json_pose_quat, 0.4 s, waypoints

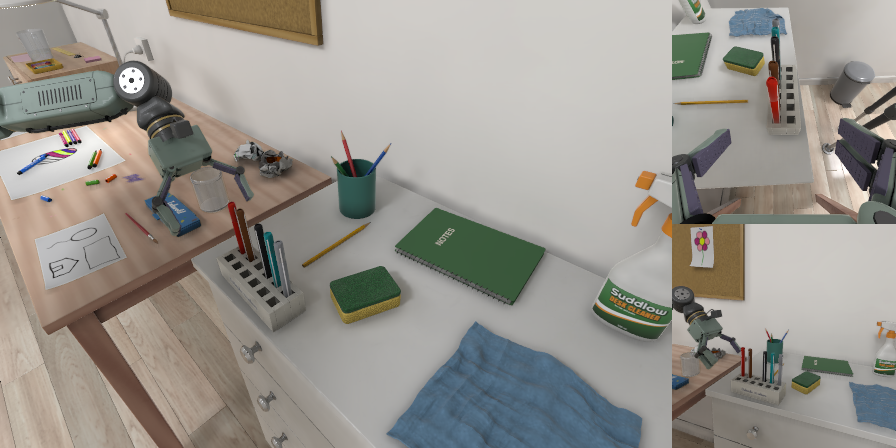R 488 -327 99, -53 -48 -70, -68 74 0, 120. Camera -19 -568 461, 79 7 -61, 4 -100 -5
{"arm": {"position": [0.488, -0.327, 0.099], "rotation": [0.361, 0.336, -0.859, 0.140], "gripper": 0.120}}

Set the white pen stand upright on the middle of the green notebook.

{"arm": {"position": [0.481, -0.334, 0.088], "gripper": 0.090}}
